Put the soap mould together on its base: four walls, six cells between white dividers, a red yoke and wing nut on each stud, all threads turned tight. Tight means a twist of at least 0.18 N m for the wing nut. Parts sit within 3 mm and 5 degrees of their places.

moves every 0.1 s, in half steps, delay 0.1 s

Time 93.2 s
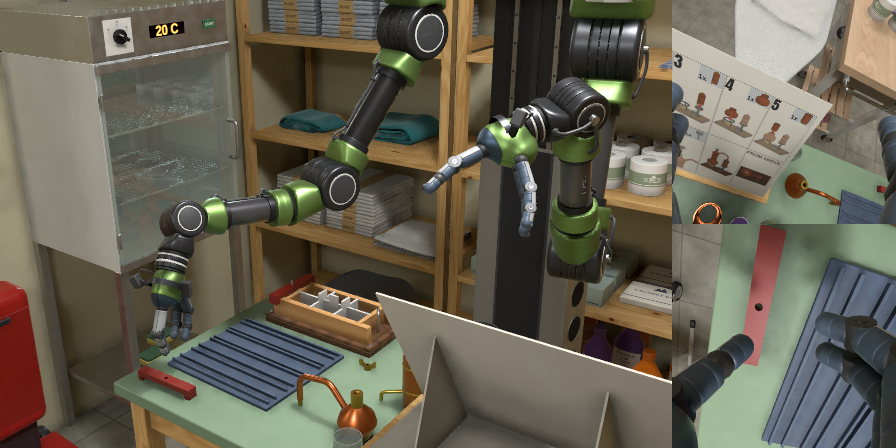C521 R416688586498600502534499594042t500470645i512529646m488529647e496629652 L550594518453559434412472538126t500575645i512426647m488426647e610642583

R484554478505542494500
R493532493502520500500
hold
hold
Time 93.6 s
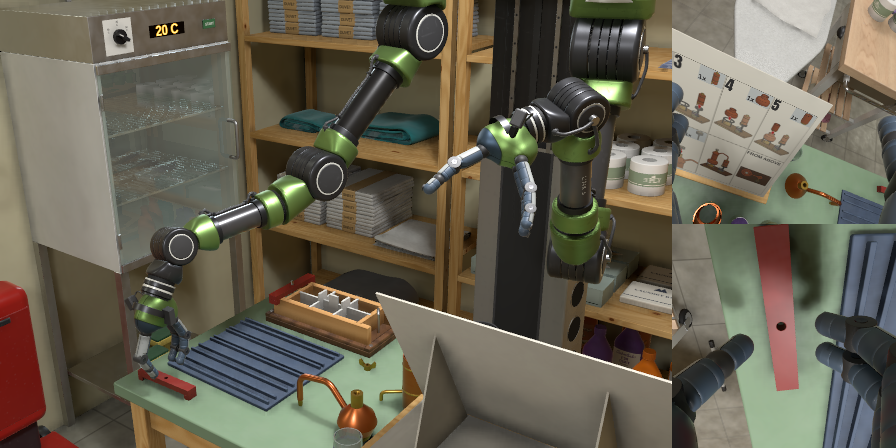C521 R413697582504600504557494582042t500470645i512529646m488529647e489620645 L550594517453559434412472538126t500575645i512426647m488426647e610642583

hold
hold
hold
R502514500t500505500i500495500m500494500
R502526500
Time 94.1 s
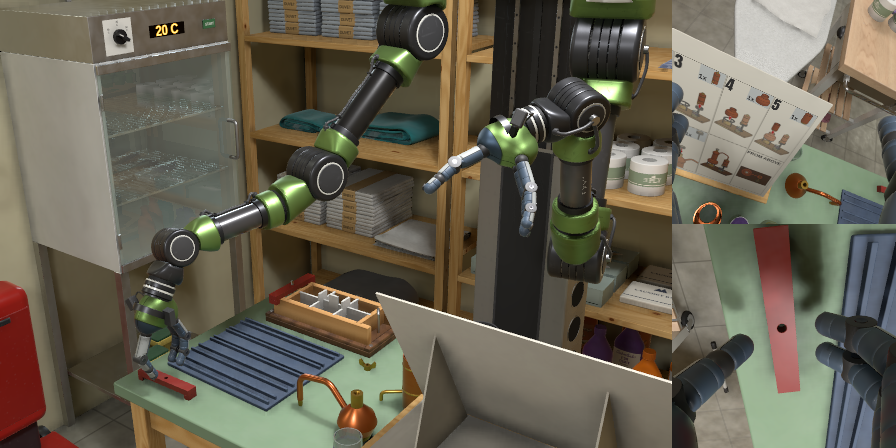C521 R413697582503600504557495582042t500470645i512529646m488529647e489620645 L550594517453559434412472538126t500575645i512426647m488426647e610642583

R502536500t500505500m500494500
R502532502t500505500i500495500m500494500
R502522502t500505500i500495500m500494500
Rt500505500m500494500
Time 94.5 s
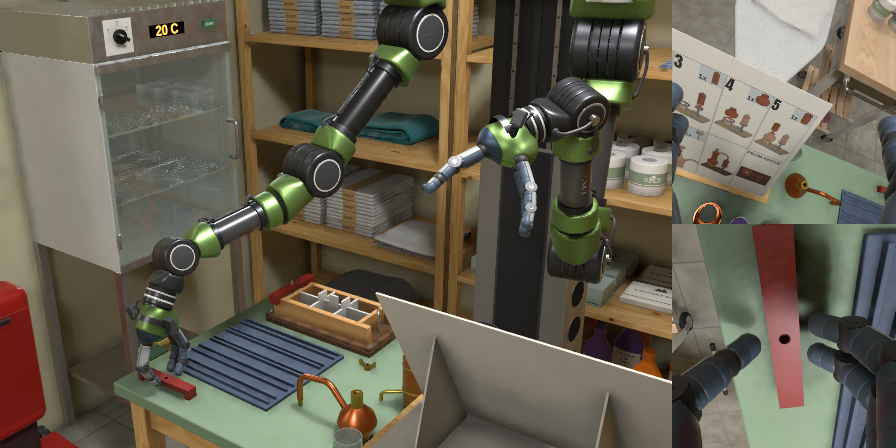C521 R413702582503600505557494582030t500476645i512524646m488522647e487618643 L550594518453559434412472538126t500575645i512426647m488426647e610642583

Rt500505500i500495500m500494499
Rt500505500i500495500m500494499
R504498502t500500499m500499500
Rt500499500i500498500
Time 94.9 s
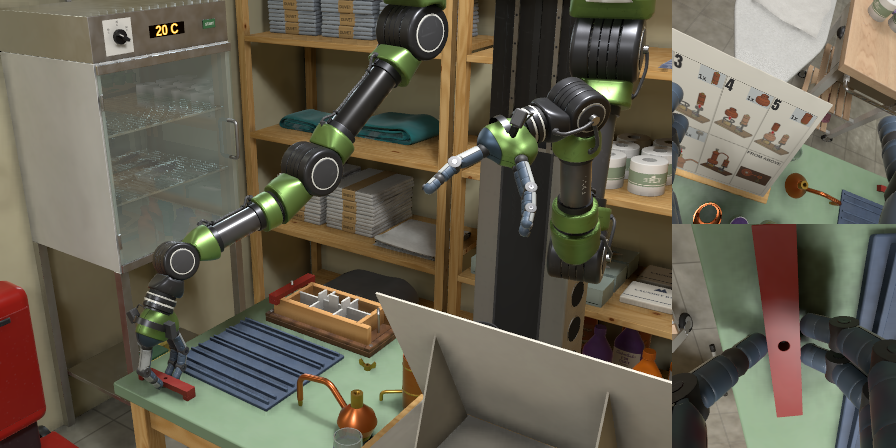C521 R413704582503600504557495582019t500481646i512518647m488517647e487617643 L550594518453559434412472538126t500575645i512426647m488426647e610642583

Rt500507498i500497499m500495498
Rt500513496i500493498m500491497
Rt500517493i500490496m500488495
Rt500515494i500489496m500487495
hold
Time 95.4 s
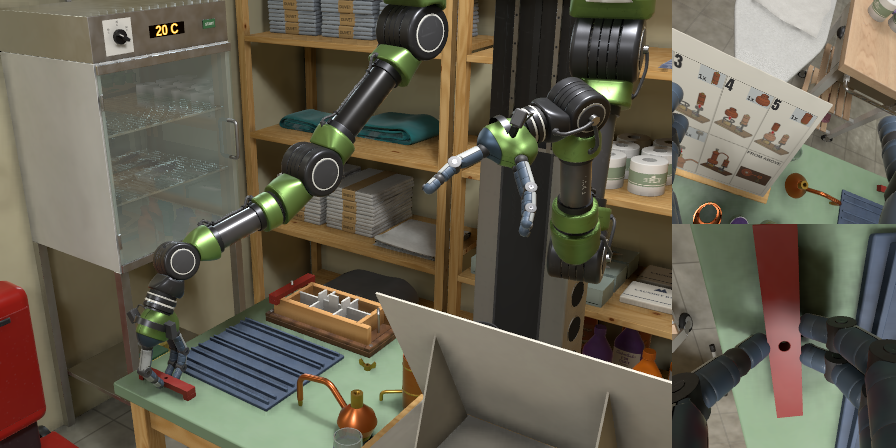C521 R413704582503600504557495582017t500483645i512517647m488517647e487617643 L550594517453559434412472538126t500575645i512426647m488426647e610642583

hold
R504496502
hold
hold
hold
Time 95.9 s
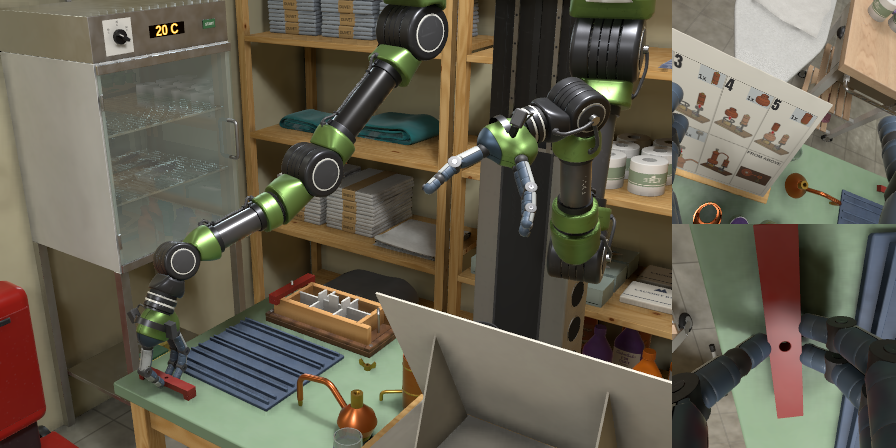C521 R413704582503600504557495582017t500483645i512517646m488517647e487617643 L550594518453559434412472538126t500575645i512426647m488426647e610642583

hold
R502490502e496490498 L502492502e498492498
R502480502e496478498 L502480502e498482498
R502464502e496462498 L502466502e498466498
R502450502e498454498 L502452502e498454496
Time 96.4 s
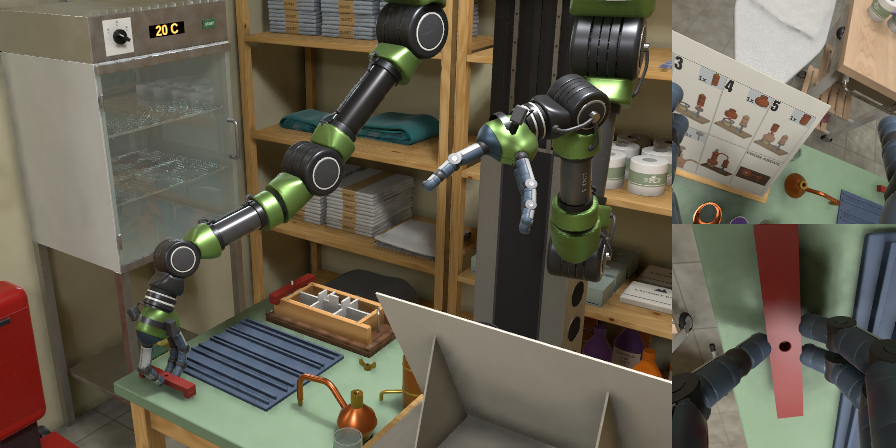C521 R413702582503600504557495582017t500483645i512517646m488517647e487617643 L550592517453559434412472538126t500575645i512426647m488426647e610641583

R504436502e502452500 L504440502e495446489
R504436502e502450500 L504438502e495444489
R504440502e498446498 L502442500e497444492
R502446502e496442498 L502446500e498446498
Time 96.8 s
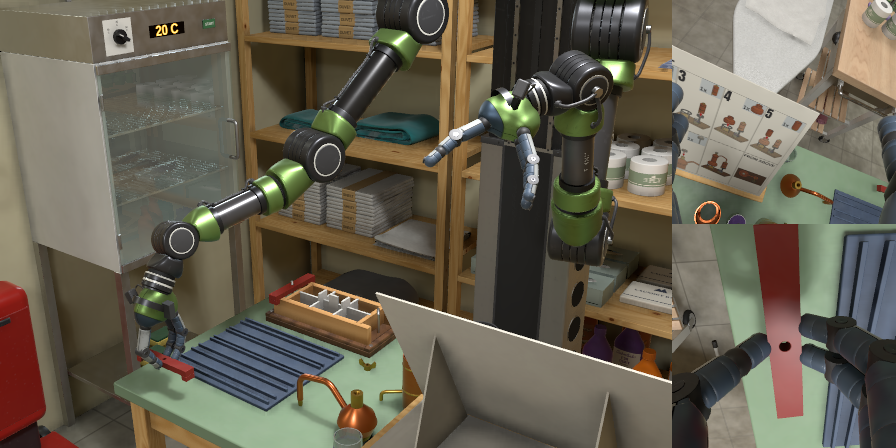C521 R413692582503600504557495582017t500483645i512517646m488517647e488610644 L550582518453559434412472538126t500575645i512426647m488426647e609633581

R502446502e496442498 L502446500e498446498
R502446502e496442498 L502446502e498446498
R504444500t500513495i500488495e496444498 L502444502e498446498
R504444502e496444498 L502446502e498446500
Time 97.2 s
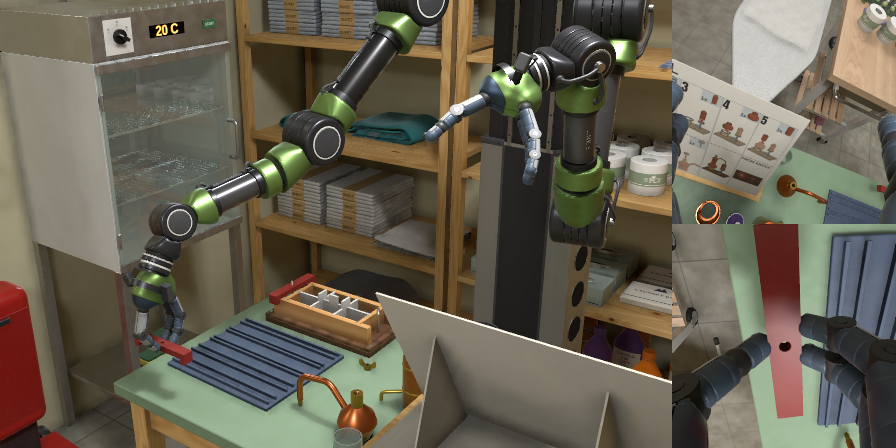C521 R413683582503600504557495582017t500483645i512517646m488517647e488601644 L550573517453559434412472538126t500575645i512426647m488426647e609624581

R504444502e496442498 L502446502e500448500
R502444502e496442498 L504446502e500446500
R502448502e494440495 L502448502e500448502
R502446500e494442495 L502448502e500448500
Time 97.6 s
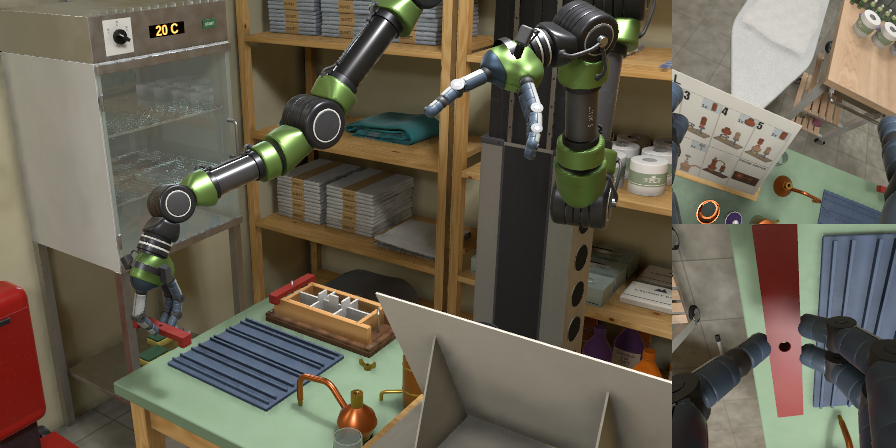C521 R413674582503600504557495582017t500483645i512517646m488517647e488592644 L550564518453559434412472538126t500575645i512426647m488426647e609615581

R502448502e496442496 L502450500e500448500
R502448502e496442496 L502450500e500450502
R504456502e493438493 L504456502e505452509
R504466502e491444493 L504468502e507462513
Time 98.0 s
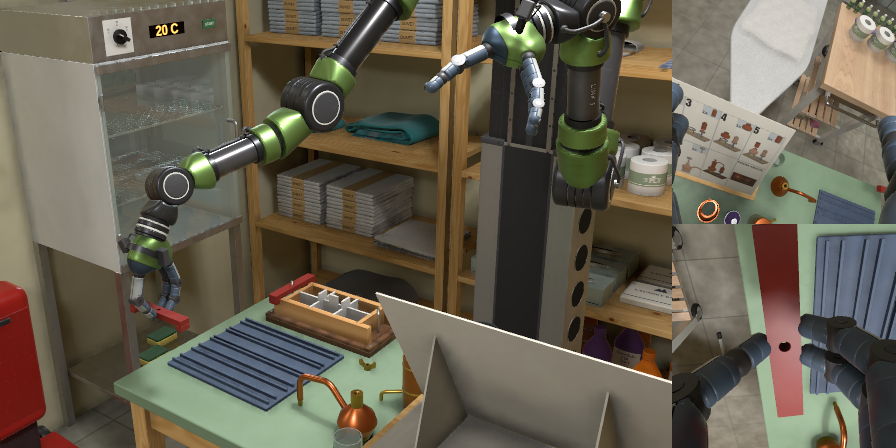C521 R413665582503600504557495582017t500483645i512517646m488517647e488583644 L550555517453559434412472539126t500575645i512426647m488426647e609606581

hold
hold
hold
hold
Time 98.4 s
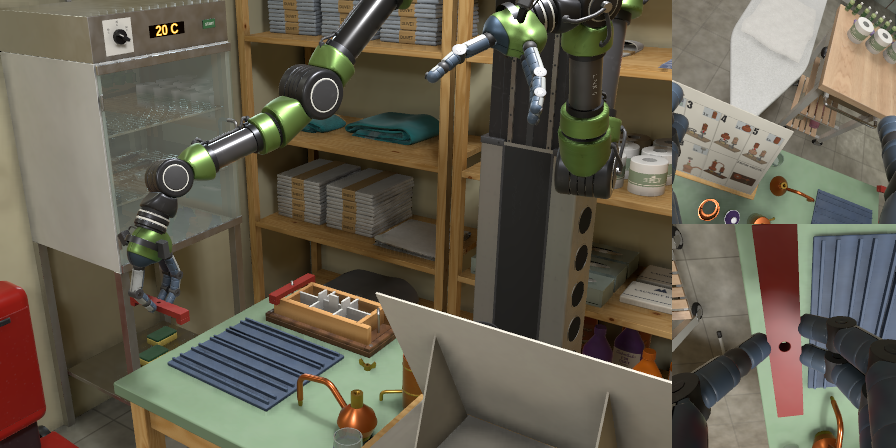C521 R413663582503600504557494582017t500483645i512517646m488517647e487577643 L550553518453559434412472538126t500575645i512426647m488426647e610601583

R521498508498492502500
R544500518498482504500
R577504531493470509500
R599504539489460515500
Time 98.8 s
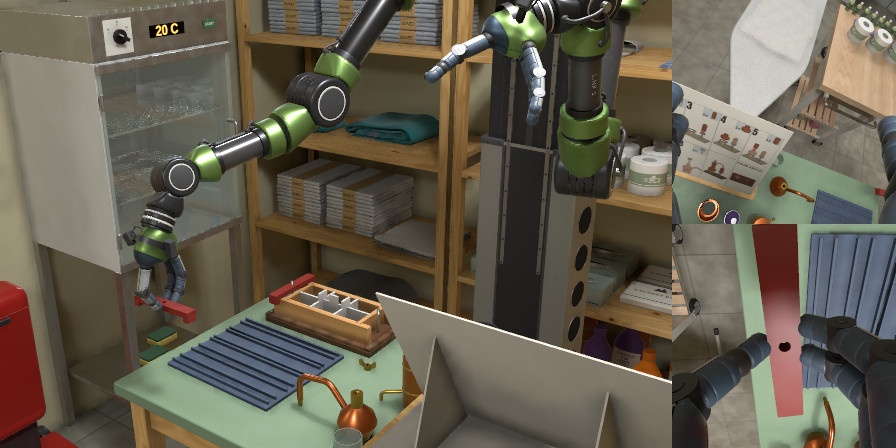C521 R417663584502600504552496585017t500483645i512517646m488517647e491581646 L550553517453559434412472538126t500575645i512426647m488426647e610601583

R620506547484452521500
R637508555481446528500
R649510560479442532500
R655512563479440534500
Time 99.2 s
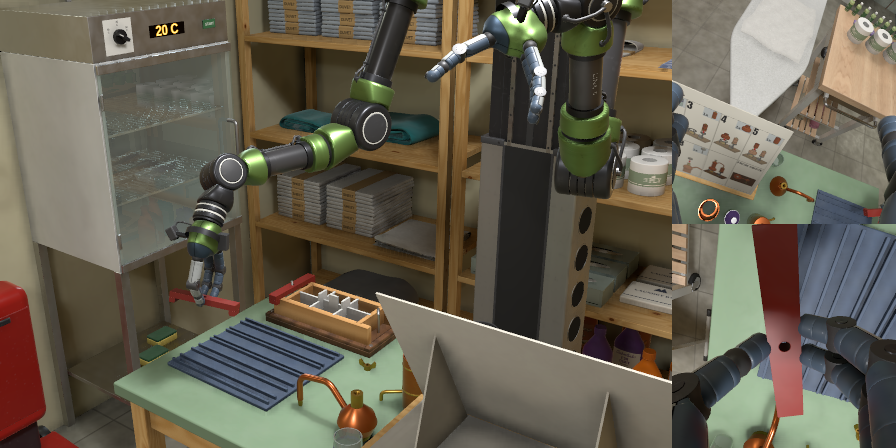C521 R437664591488599493526510596017t500483645i512517646m488517647e513598662 L550553518453559434412472538126t500575645i512426647m488426647e610601583

R655510561485438529500
R653512561494438522500
R651512558501438514500
R651514558507440509500
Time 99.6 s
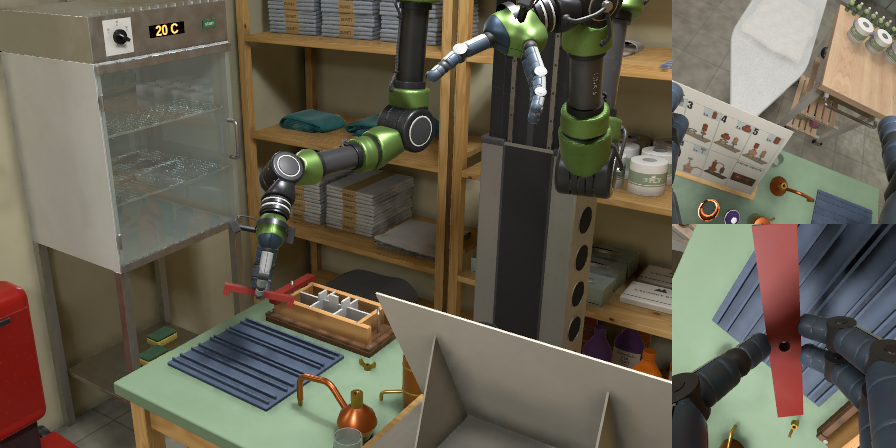C521 R463666602477595480488518598017t500483645i512517646m488517647e539606681 L550553518453559434412472538126t500575645i512426647m488426647e610601583

R651514558512440505500
R651516558518440500500
R651520558525438494500
R649524556533438487500
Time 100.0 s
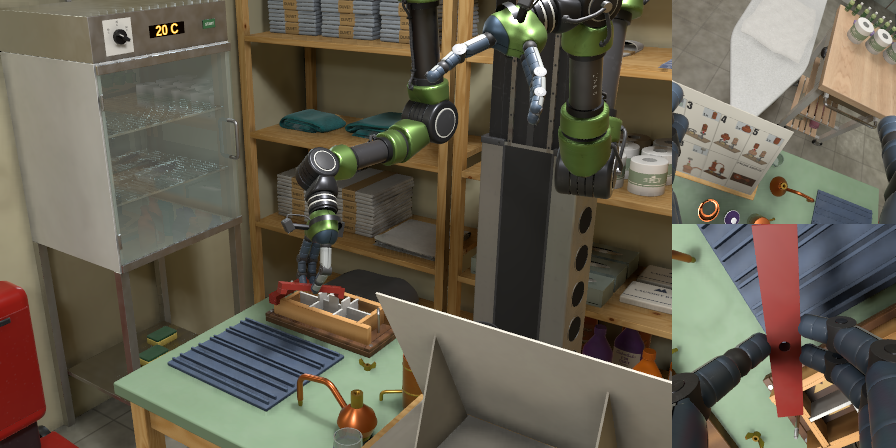C521 R489669611482596480454510588017t500483645i512517646m488517647e554604694 L550553517453559434412472538126t500575645i512426647m488426647e610601583

R644534554538440485500
R634548551540446486500
R611556543533454487500
R576556529523470490500t500513496m500486495
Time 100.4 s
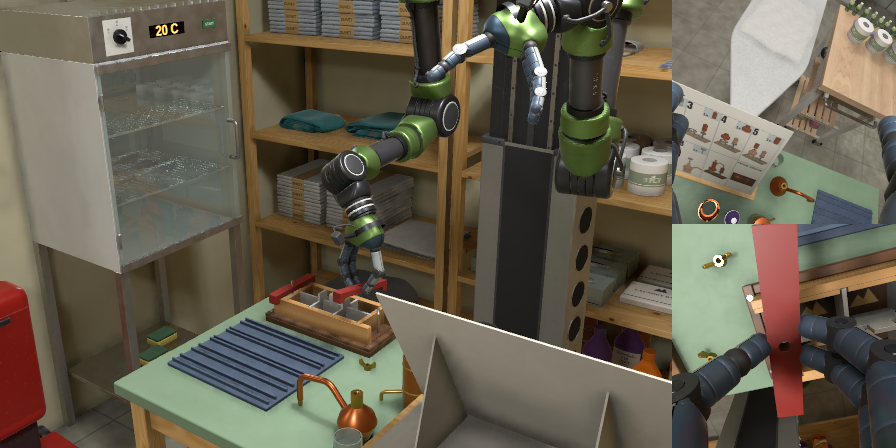C521 R513675620493600496427497569017t500483645i512517646m488517647e556603701 L550553517453559434412472538126t500575645i512426647m488426647e610601583

R541544518513484495500
hold
R506510505
hold
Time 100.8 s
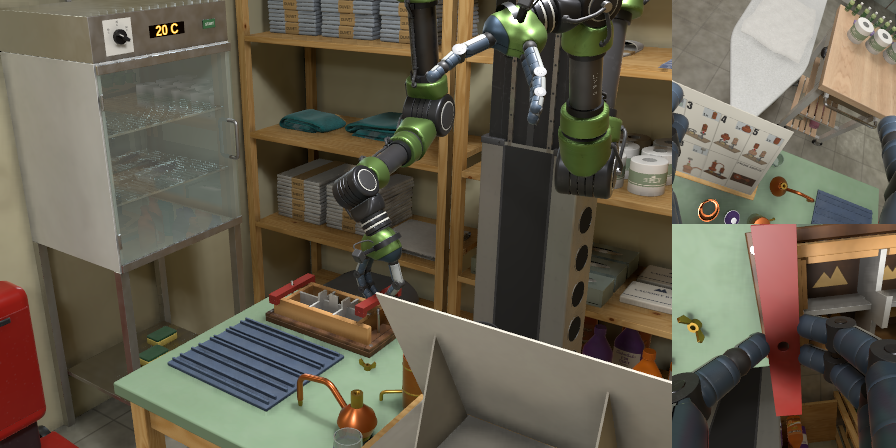C521 R520682623495600503421494561017t500482645i512516646m488516647e554603702 L550553517453559434412472538126t500575645i512426647m488426647e610601583

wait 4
R500500500
hold
hold
hold
R500502502500496496500
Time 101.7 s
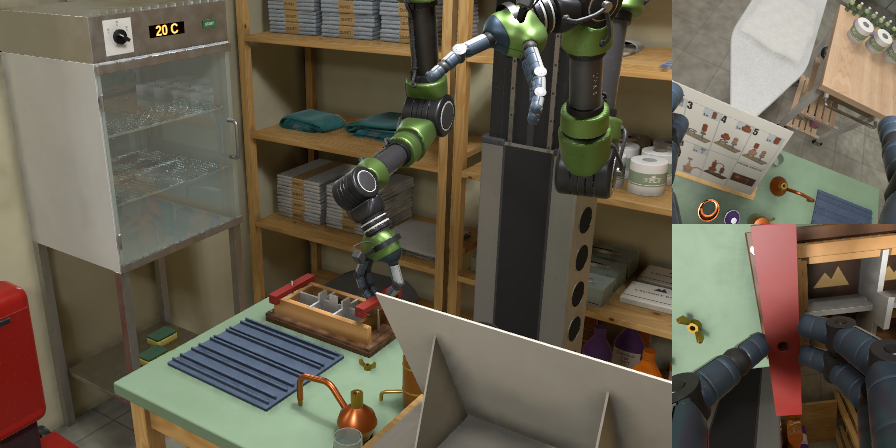C521 R520682623496600503421495561017t500482646i512516646m488516647e554603702 L550553517453559434412472538126t500575645i512426647m488426647e610601583

R498504500501494492500
R498512500
R498518500
R500522502
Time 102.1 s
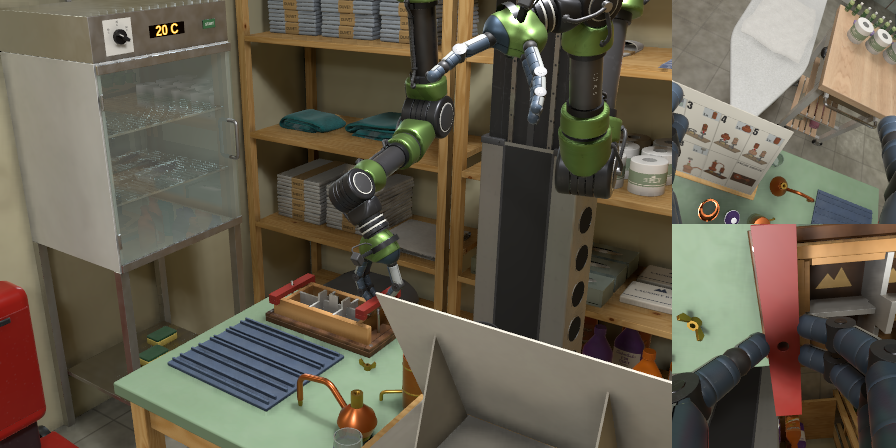C521 R520683623499600503419497559017t500482646i512516646m488516646e553604700 L550553517453559434412472538126t500575645i512426647m488426647e610601583

R500522502
R502522502
R502522502
R500522502
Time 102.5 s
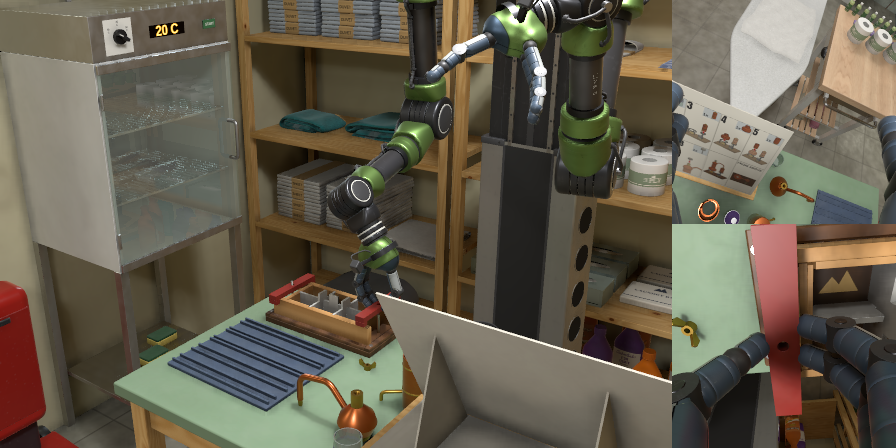C521 R520687623499600504419497558017t500482646i512516646m488516646e553604699 L550553517453559434412472538126t500575645i512426647m488426647e610601583

R500522502
hold
R502508502
Ri500490497
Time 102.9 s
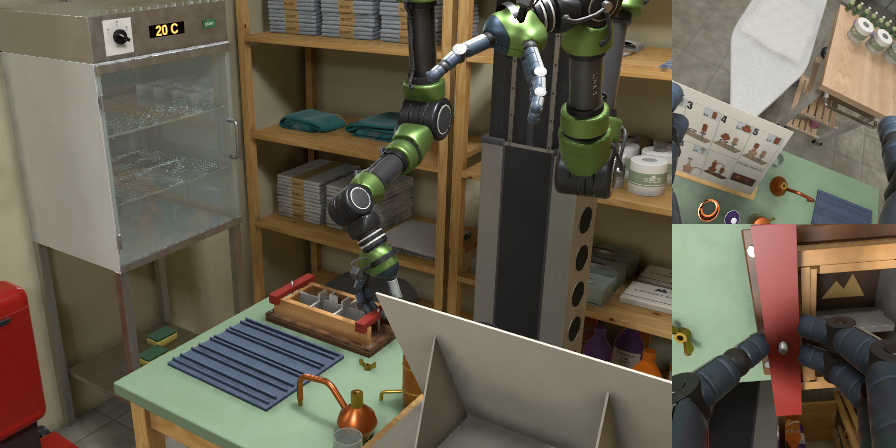C521 R520691623499600504419497558017t500482646i512516646m488516647e552604698 L550553517453559434412472538126t500575645i512426647m488426647e610601583

hold
hold
Rt500511496i500492497m500490496
R500496500t500504499i500497499m500497499
Rt500499500i500501500m500501500
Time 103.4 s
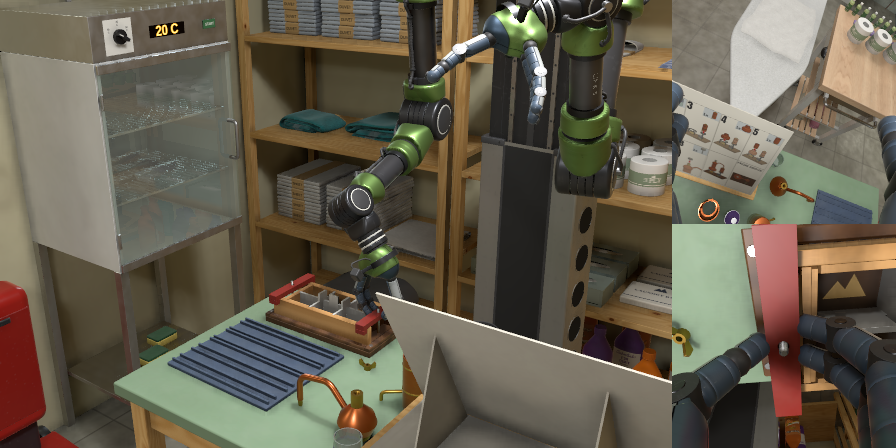C521 R520691623499600504419497559017t500482646i512517646m488516647e552604698 L550553517453559434412472538126t500575645i512426647m488426647e610601583

R500494500t500498500i500502500m500502500
R502488502t500497500i500503500m500503500
R502476502498498500500t500496500i500504500m500504500
R500452496494486501500t500494500i500506500m500507500
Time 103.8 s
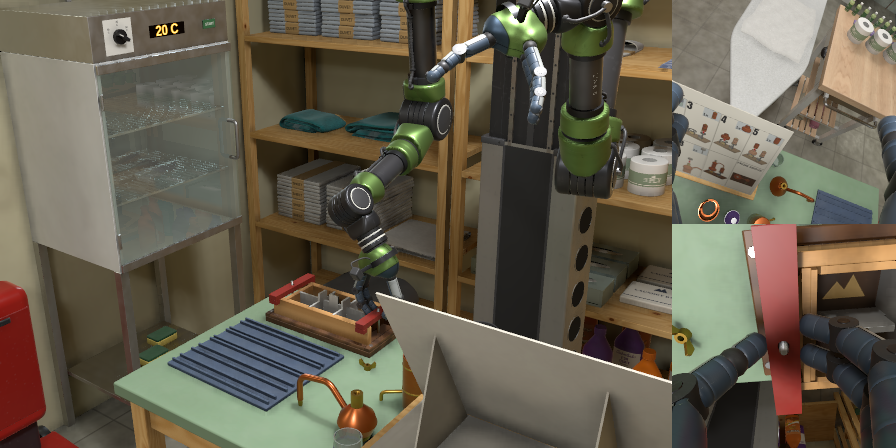C521 R520690623499600504419497559022t500480646i512519646m488518647e552604698 L550553517453559434412472538126t500575645i512426647m488426647e610601583

R497434486487470505500
R493442469479444512500
R490468457470422517500
R487494447472406521500
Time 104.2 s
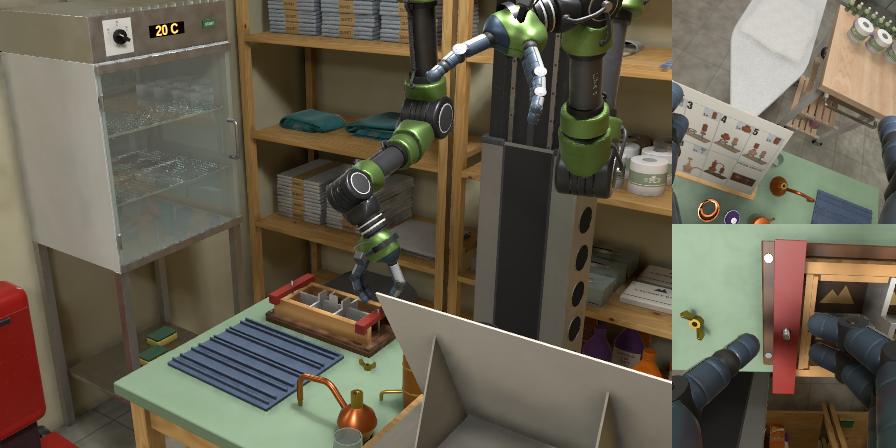C521 R519681621496600497411498545033t500474646i512524646m488525647e553604700 L550553517453559434412472538126t500575645i512426647m488426647e610601583

R488512441480398524500
R488524437492394525500
R486532436502392522500
R486536436512392517500
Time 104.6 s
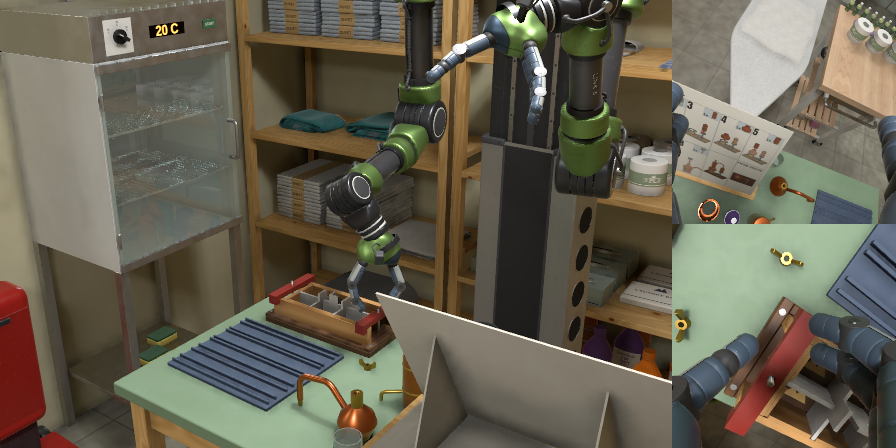C521 R517682610490597479401487490034t500474646i512525646m488525647e547605693 L550553517453559434412472538126t500575645i512426647m488426647e610601583

R486538436523394510500
R488540441536396503500
R487540451541404496500
R491544469535428493500
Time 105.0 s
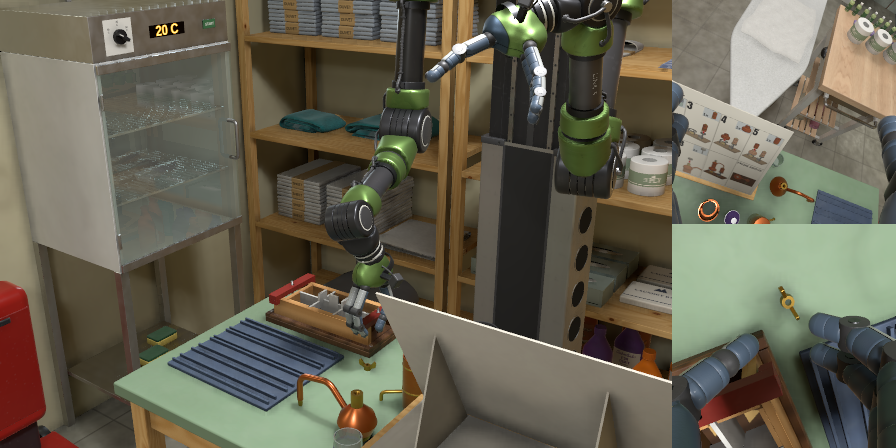C521 R514689599494599485428485432034t500474646i512525646m488525647e537605672 L550553517453559434412472538126t500575645i512426647m488426647e610601583

R497546488523456494500
R502542500
R502530504
R502516504
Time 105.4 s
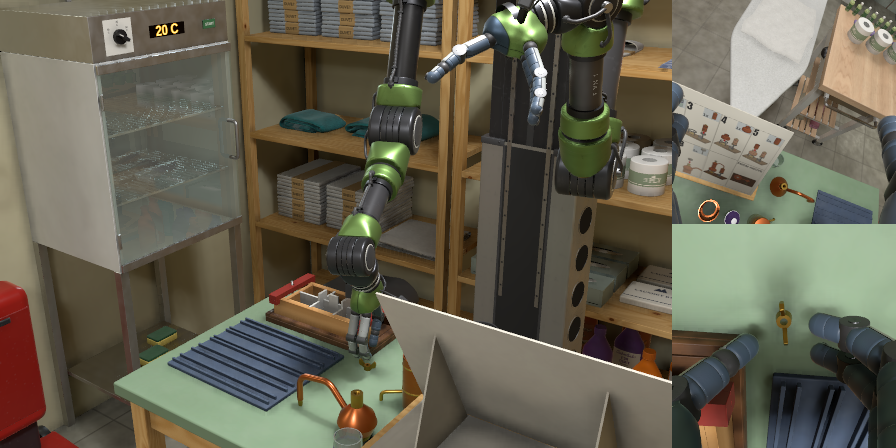C521 R513697595500600500455500411034t500474646i512525646m488525647e530599651 L550553517453559435412472538126t500575645i512426647m488426647e610601583

hold
R500502502
hold
hold
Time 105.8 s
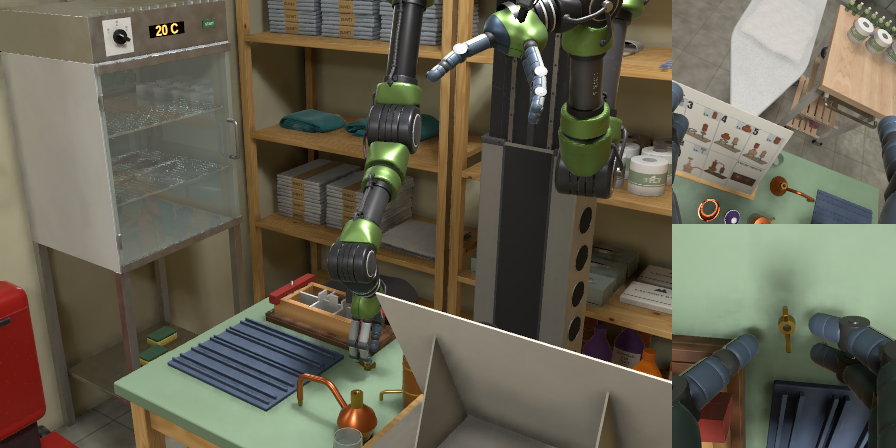C521 R513699596500600500455500411034t500474646i512525646m488525647e530598649 L550553517453559434412472538126t500575645i512426647m488426647e610601583

R500498502
hold
hold
hold
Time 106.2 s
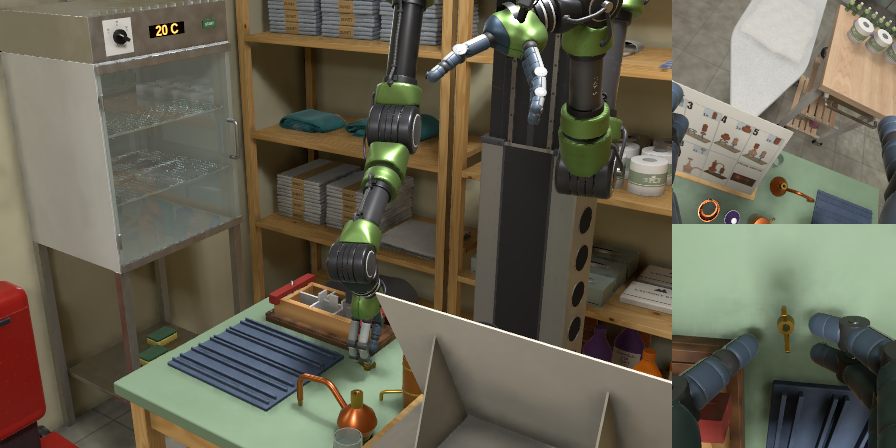C521 R513700596500600500455500411034t500474646i512525646m488525647e530598650 L550553517453559434412472538126t500575645i512426647m488426647e610601583

R500514502t500505500i500497501m500495500
R500528502500502500500t500506500i500496501
R500536502t500506500i500495500m500495500
R500532502t500506500i500494500m500494500
R500520502t500506500i500494500m500495500
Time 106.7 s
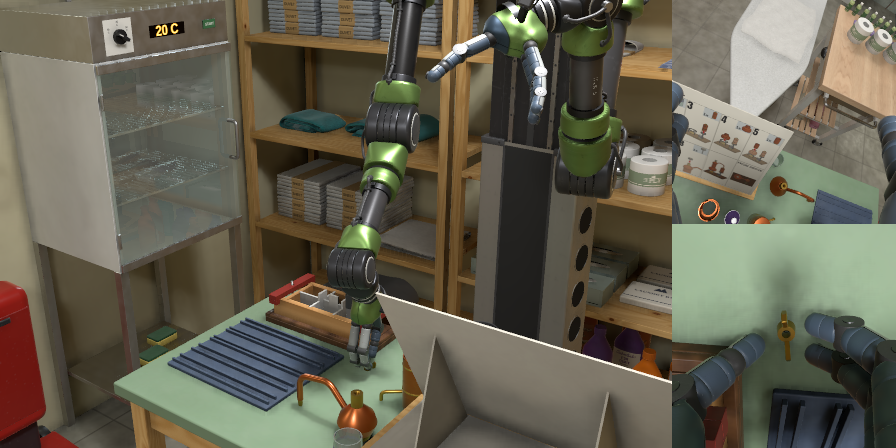C521 R513703596500600500454500411025t500479646i512522647m488521647e529597646 L550553517453559434412472538126t500575645i512426647m488426647e610601583

R502510502t500506500i500494500m500494500
Rt500506500i500494500m500494500
R502502504t500506500i500494500m500494500
Rt500506500i500494500m500494500
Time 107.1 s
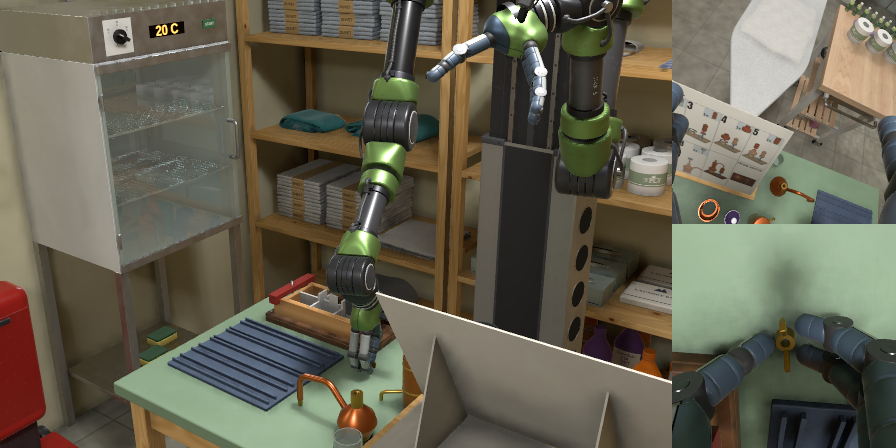C521 R513706596500600500454500411013t500485646i512515647m488515647e527595643 L550553517453559434412472538126t500575645i512426647m488426647e610601583

Rt500506500i500494500m500494500
Rt500501499i500497499m500499499
Rt500505497i500497498m500497498
Rt500508496i500495497m500495497
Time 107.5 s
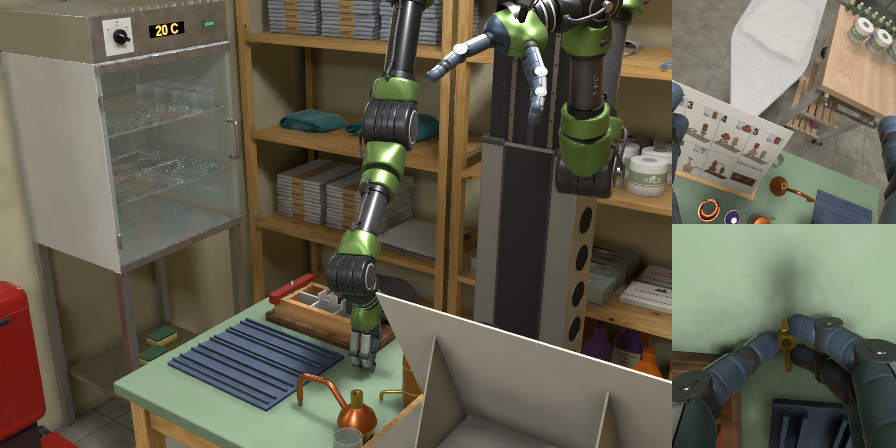C521 R513706596500600501454501411006t500488647i512511648m488510648e527595643 L551553517453559434412472538126t500575645i512426647m488426647e610601583

Ri500496498
hold
hold
R500492502
R500480502
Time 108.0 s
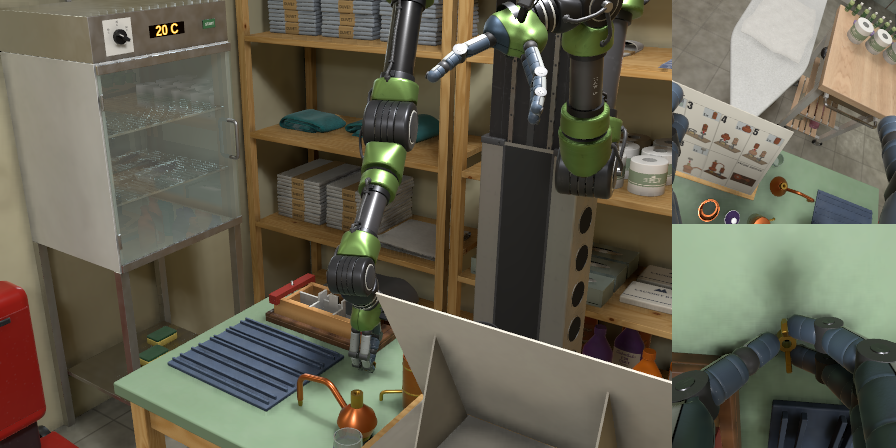C521 R513706596500600500454500411005t500489645i512510646m488510646e527595643 L550553517453559434412472538126t500575645i512426647m488426647e610601583

R502460502
R502444502
R502432504
R500428504498504502500
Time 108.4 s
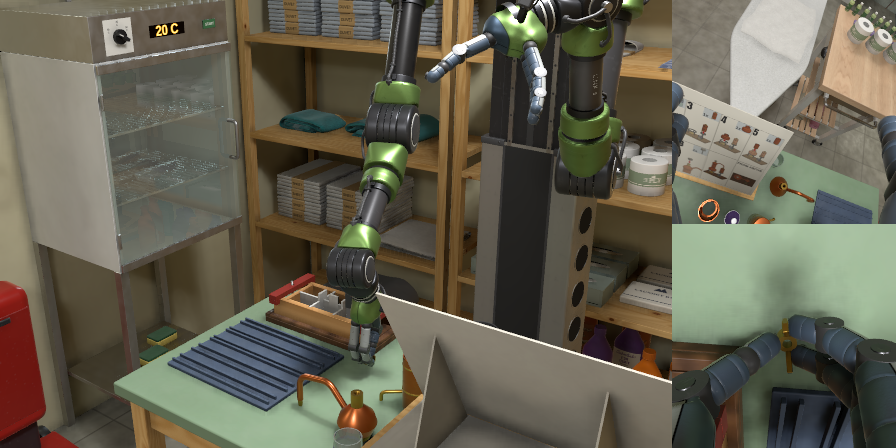C521 R513701596500600500454500411005t500489645i512510646m488510646e529598648 L550553517453559435412472538126t500575645i512426647m488426647e610601583

R489424505483524506500
R475422510466548515500
R460422538454570518500
R447426569450584517500
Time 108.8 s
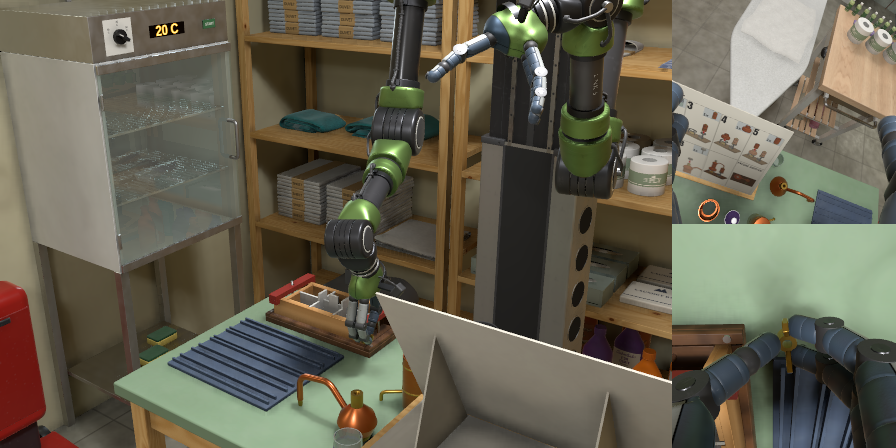C521 R511688596496600492444491417005t500489645i512510646m488510646e533603662 L550553517453559435412472538126t500575645i512426647m488426647e610601583

R438440601455594512500
R433454618463598505500
R428470628476600496500
R425480632487600489500
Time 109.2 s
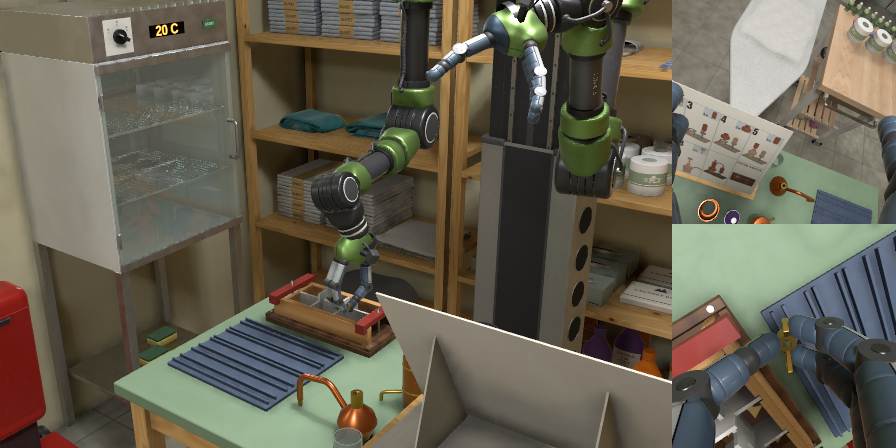C521 R501677609479594473413470461005t500489645i512510646m488511646e545606688 L550553518453559434412472539126t500575645i512426647m488426647e610601583

R425488632494600483500
R425494634498598478500
R425502634505598470500
R425508634510596463500
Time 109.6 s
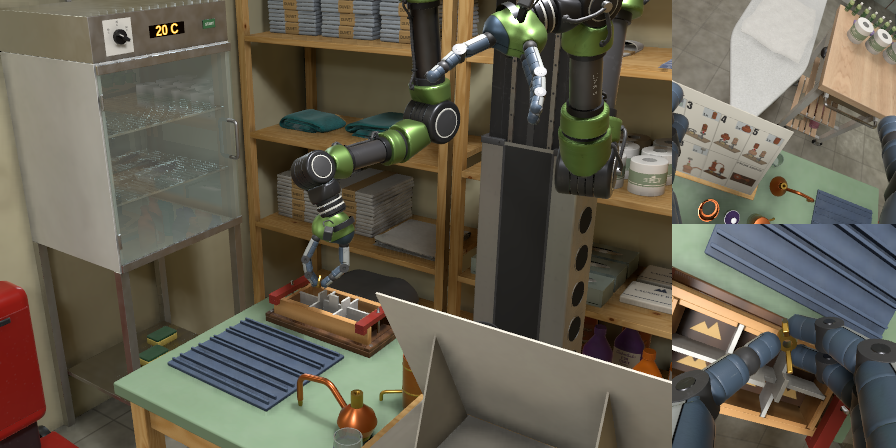C521 R488675632475595482404478517005t500489645i512510646m488511646e555604693 L550553517453559435412472538126t500575645i512426647m488426647e610601583

R428524626512592457500
R435538614512582457500
R454544582509558469500
R473542550506534482500
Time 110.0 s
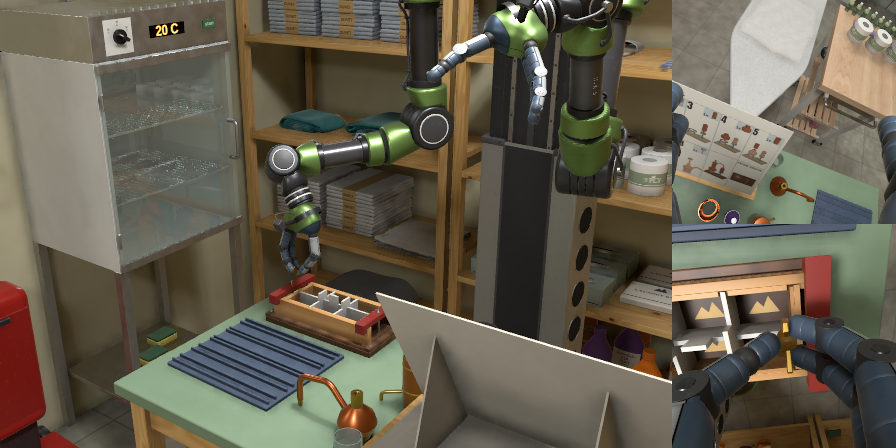C521 R476678653492600497424496565005t500489645i512510646m488511646e549605685 L550553517453559434412472539126t500575645i512426647m488426647e610601583

R490528523505516492500
hold
hold
hold
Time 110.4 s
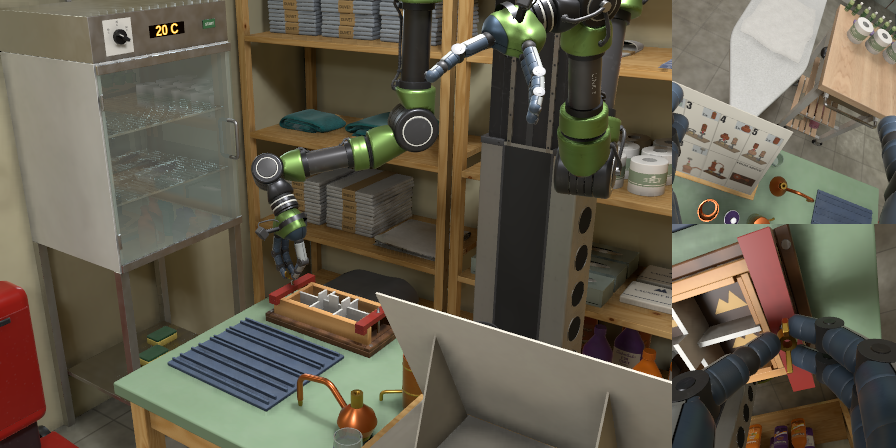C521 R472684660500600500435500576005t500489645i512510646m488511646e543606684 L550553518453559434412472539126t500575645i512426647m488426647e610601583

hold
hold
R502500498
R502502496
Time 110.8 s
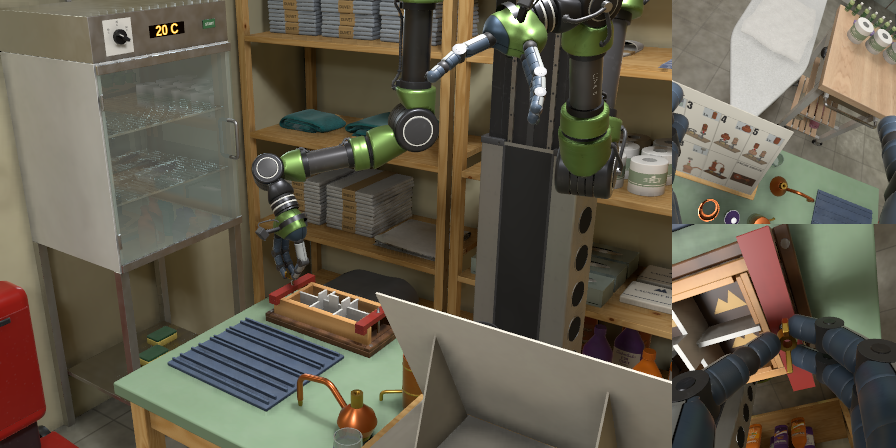C521 R472684660500600500435500576005t500489645i512510646m488511646e543606684 L550553517453559434412472538126t500575645i512426647m488426647e610601583

R502504498
R502506500
R502506500
R502506500
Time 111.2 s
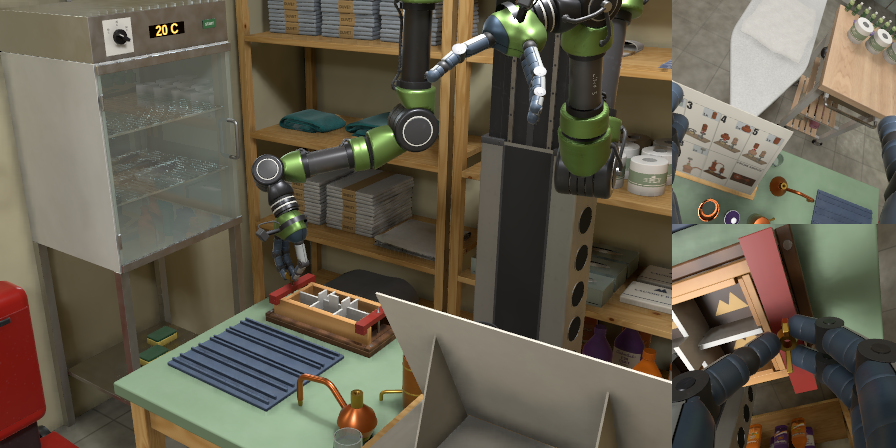C521 R472685659500600500435500576005t500489645i512510646m488511646e543606684 L550553517453559434412472538126t500575645i512426647m488426647e610601583

R500506500
R500506502500504500500
R500506502500520500500
R502504502500538500500
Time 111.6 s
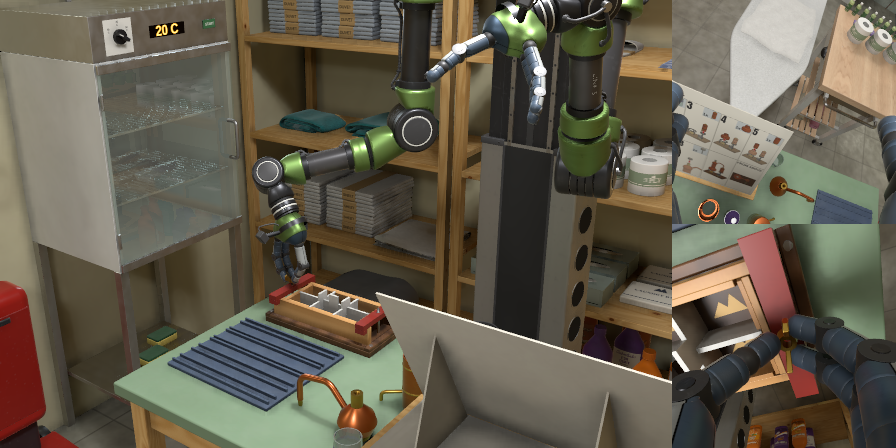C521 R472686659500600500435500576005t500489645i512510646m488511646e543606684 L550553517453559434412472538126t500575645i512426647m488426647e610601583

R502502500500552502500
R500500500500556502500
R500500500500558502500
R500500502500558500500
